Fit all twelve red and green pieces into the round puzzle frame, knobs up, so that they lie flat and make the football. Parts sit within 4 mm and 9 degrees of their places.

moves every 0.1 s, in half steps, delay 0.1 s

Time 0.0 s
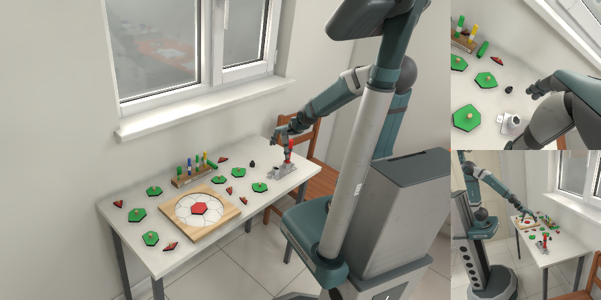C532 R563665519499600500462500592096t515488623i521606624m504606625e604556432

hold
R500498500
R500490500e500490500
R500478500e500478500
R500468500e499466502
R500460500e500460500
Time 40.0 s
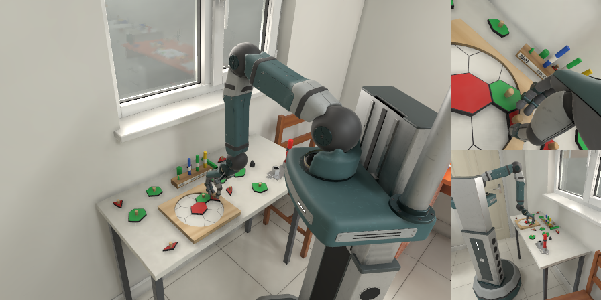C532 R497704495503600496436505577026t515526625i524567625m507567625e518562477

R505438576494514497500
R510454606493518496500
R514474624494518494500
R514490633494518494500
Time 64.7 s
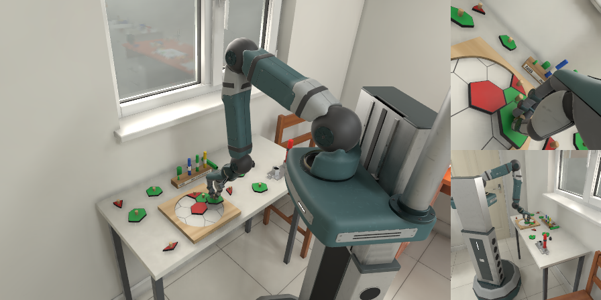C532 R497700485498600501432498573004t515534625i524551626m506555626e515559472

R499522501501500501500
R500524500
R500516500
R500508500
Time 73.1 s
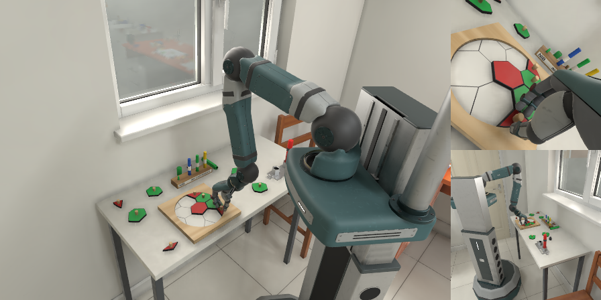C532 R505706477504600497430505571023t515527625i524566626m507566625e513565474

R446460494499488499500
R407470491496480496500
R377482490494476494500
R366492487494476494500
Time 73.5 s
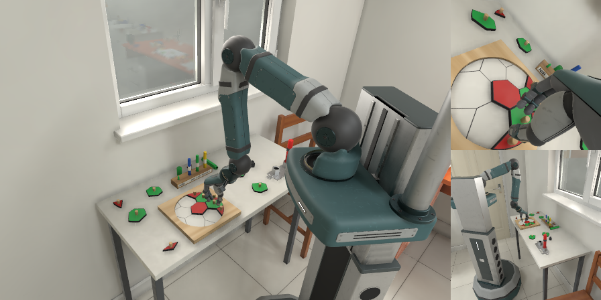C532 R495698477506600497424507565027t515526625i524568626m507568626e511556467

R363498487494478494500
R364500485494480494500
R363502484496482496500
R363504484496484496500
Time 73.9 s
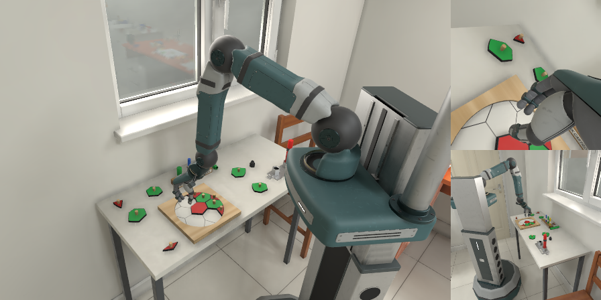C532 R467697475512599494415513552027t515526625i524568626m507568626e503555456

R364506485496486496500
R366510487497488494500
R377516487497490494500
R395522488499492496500
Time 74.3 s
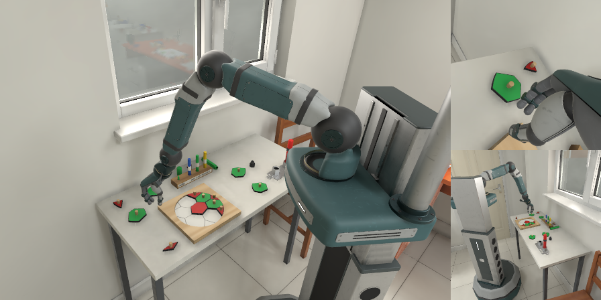C532 R438699472517598492411518542027t515526625i524568626m507568626e496565449

R434528493499494499500
R470530496
R492520500
hold
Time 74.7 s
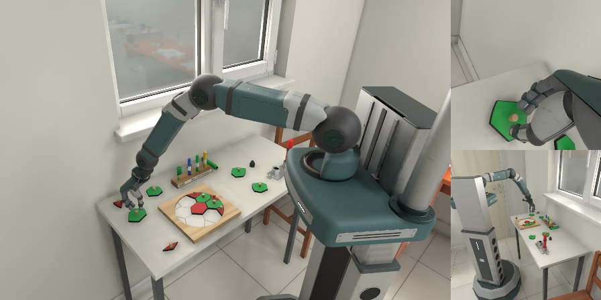C532 R423704470520598492410522537027t515526625i524568626m507568626e492578446

hold
hold
R500504500t500507500i500492500m500494500
R500510500
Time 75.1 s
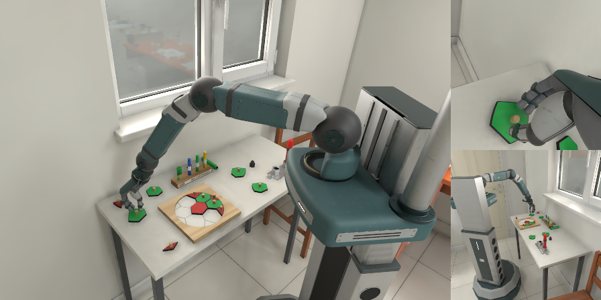C532 R423705470519598492410521537027t515526625i524568626m507568626e492579446

R500514500i500492499
R503516500t500506500i500492499m500494500
R503516500t500505500i500493500m500494500
R500510500t500505500i500494500m500494500
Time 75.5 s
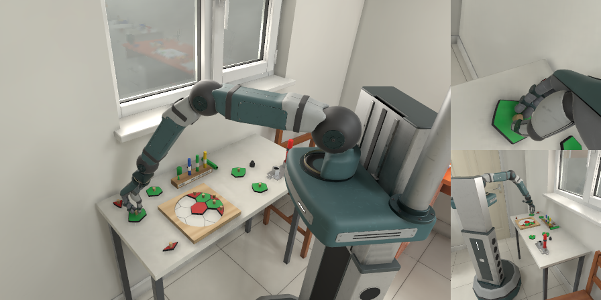C532 R423708470519598492410521537010t515534625i524558626m507560626e492581446

Ri500494500m500494500
R500502500t500504499i500498499m500499499
Rt500506498m500499499
hold
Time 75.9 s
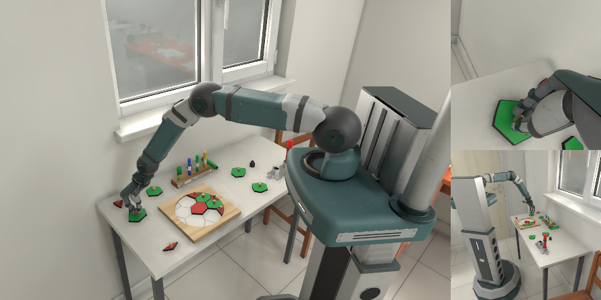C532 R423709470519598492410521537005t515535625i524553626m507557626e492583446

hold
R501500501i499498499
R506488503501498499500
R517476509501496496500
R540466517504490493500m499497498
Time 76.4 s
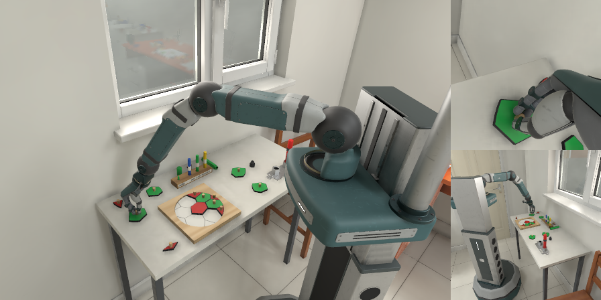C532 R424708470520598492409521537005t515537625i524554625m507558626e492582446

R564462530506486489500
R583462538507480484500
R596468543507478482500
R603474547507476482500
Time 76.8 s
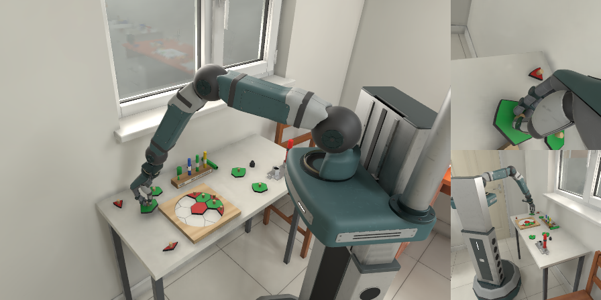C532 R436701476527596499408526529004t515537625i524554625m506558625e495570450

R603478550506476480500
R604482551504476482500
R606486550501478482500
R607490551501478482500
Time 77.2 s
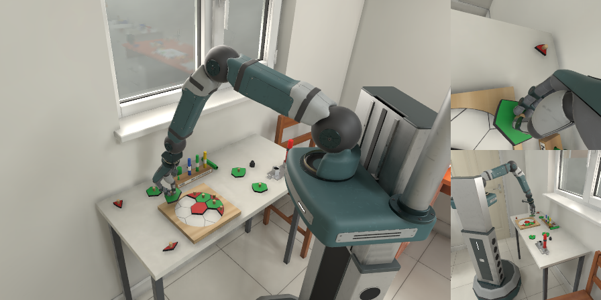C532 R458696486538592509408537514004t515537625i524554625m506558625e502560457

R607494551500478483500
R606498553499480484500
R607502551497480483500
R607506551496482484500
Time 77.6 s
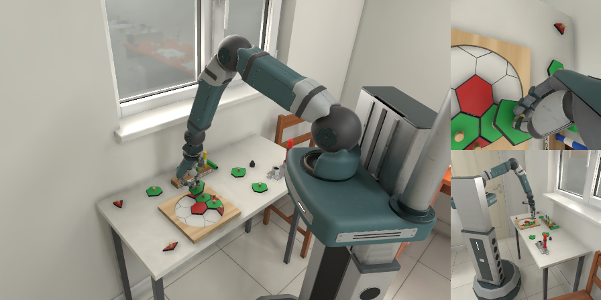C532 R480695497547587516412548501004t515537625i524554625m506558625e510556466

R606512550494482486500
R599524548494484489500
R588536543494486491500
R561544530496490493500
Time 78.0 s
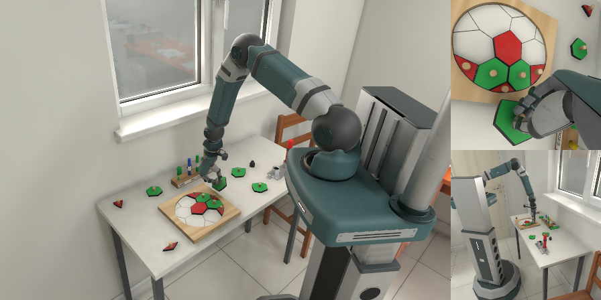C532 R503697507553582520418556488004t515537625i524554625m506558625e520557476

R535544516
R516536507
R508528503
R506522503500502500500
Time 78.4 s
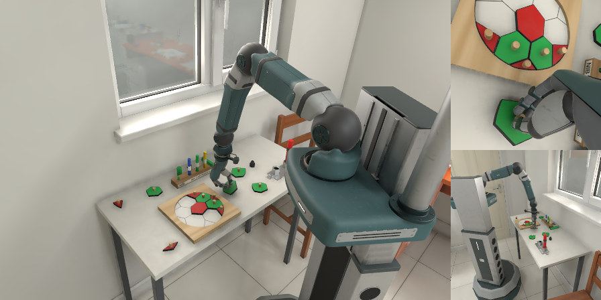C532 R512706511555581520421558483004t515537625i524554625m506558625e524565482

R504518501
R501510501
R500504500
hold
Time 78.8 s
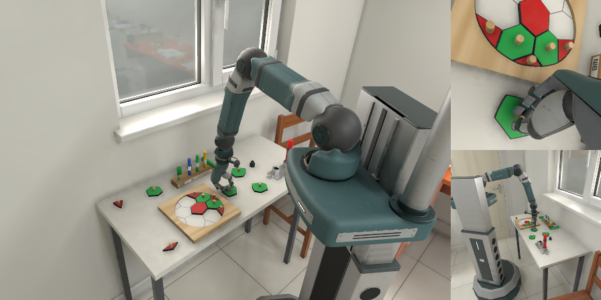C532 R513709512555581520420558483006t515534625i524553625m506557625e524568483

hold
R501500501t500503499i500499500m500499500
Rt500501500i500501500m500501500
R504500501t500498500i500502500m500502500
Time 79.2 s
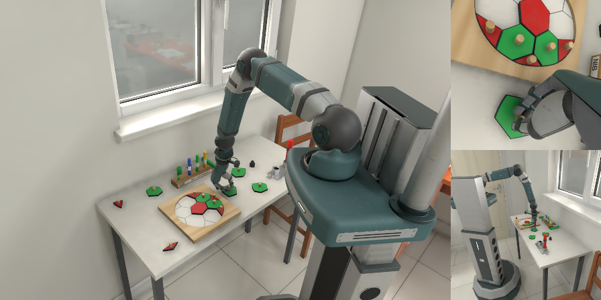C532 R513709512555581520420558483006t515534625i524553625m506557625e524568483

R506500503500502500500t500495500i500504500m500504500
R507496504t500489499i500512500m500511500
R508490503500504500500t500492499i500515500m500513500
R506474503500506500500t500496499i500514499m501513500
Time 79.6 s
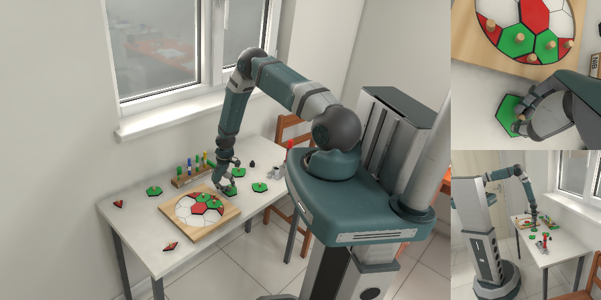C532 R514709512555581520420558484015t515530625i524558625m506561625e525567483

R503460503503514503500i500505500
R500454503510536510500i500499500m501498500
R501458501515560518500m500495500
R501474504518578527500
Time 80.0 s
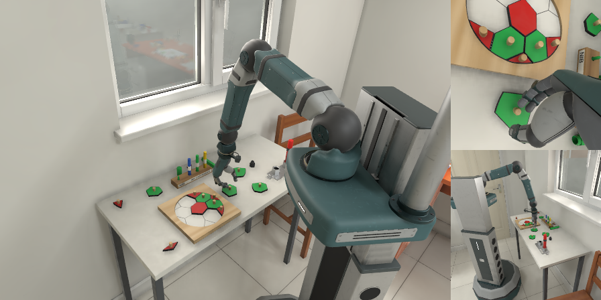C532 R514702513555582515417556497030t515526624i524569625m507573625e527560482

R501490504518588535500
R504506501517590540500
R507514501515586544500
R507520501513576544500
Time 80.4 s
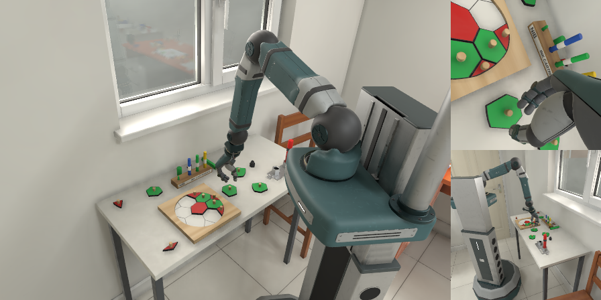C532 R514699513537593497422533554027t515526624i524567625m506568625e530555482

R506522500508564540500
R504520499506544528500
R504516499504526518500
hold
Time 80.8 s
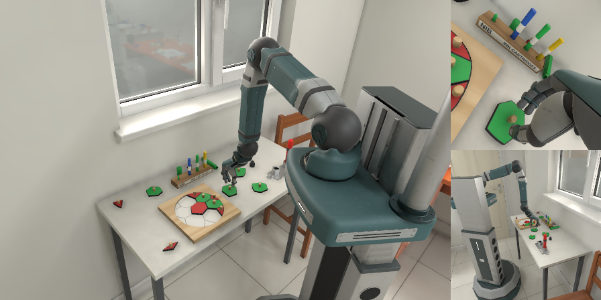C532 R514704512507599493449510586027t515526624i524567625m506568625e532561486

hold
R500500500500500500500
hold
R500502500500502500500t500503500i500496500m500496500
R501508501497510506500
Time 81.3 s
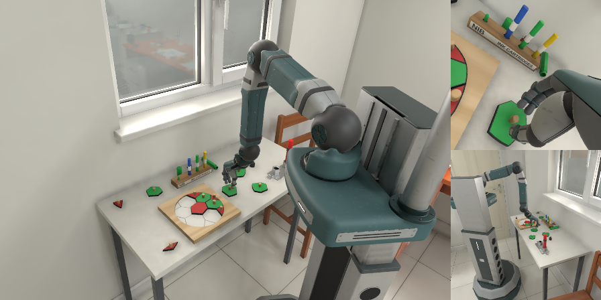C532 R514705512503600494454507588027t515526624i524567625m506568625e532562486

R500512503496518510500t500503500m500496500
R500516503496518510500t500503500i500496500m500496500
R501518501497512506500t500503500i500496500m500496500
R501516501t500503500m500496500
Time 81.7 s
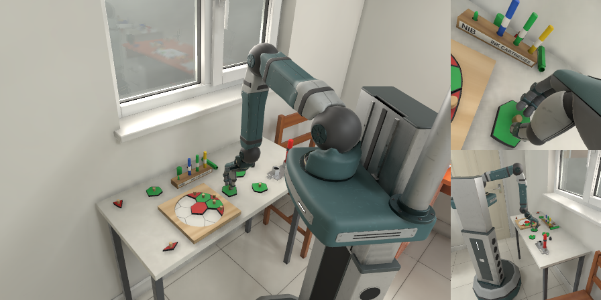C532 R514708513497600491463507593018t515530624i524563625m506563625e532565487

R500510500t500503500i500496500m500496500
R500506500t500503500i500496500m500496500
Rt500503500i500496500m500496500
Rt500498500i500496500m500496500
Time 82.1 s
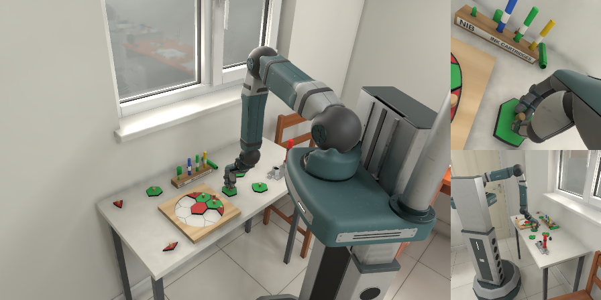C532 R514710513496599491464507593010t515533624i524558625m506558625e532568488

Ri500496500m500496500
Ri500495500m500495500
R499496499i500495500m500495500
R497484494t500504499i499499499m500499499
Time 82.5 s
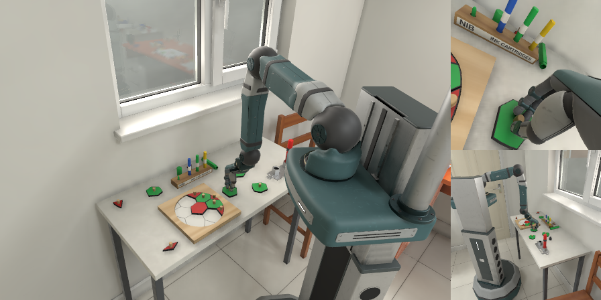C532 R514710513496599491464507593008t515531624i524553625m506553625e532568488

R494470486500496500500t500506499m500501499
R485454462501490499500t500507499i499500499m500500499
R472442435504482499500
R461440409504472499500t500504500i500497500
